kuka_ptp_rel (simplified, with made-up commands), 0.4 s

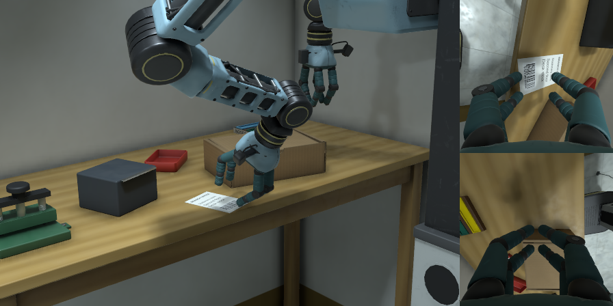R joints 50 41 -58 79 59 -86 -138, 534 -269 950, 3 -1 -100, -98 21 -3, 5, tips 19 -10 131, 19 11 131, -19 10 131, -19 -11 131. L joints 49 23 -107 100 12 -83 -61, 395 83 839, 52 18 -83, 79 27 55, 44, tips 18 30 131, 19 -30 131, -19 -30 131, -19 29 131. Torso joints 842. Base. Camera -599 816 1274, 78 -56 -28, -59 -81 -2

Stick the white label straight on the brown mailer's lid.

R: GRIP(4.6)
L: PTP_REL {A1 -0.93, A2 -1.60, A3 -1.41, A4 -1.13, A5 -3.71, A6 -2.07, A7 2.10}
L: GRIP(44.0)
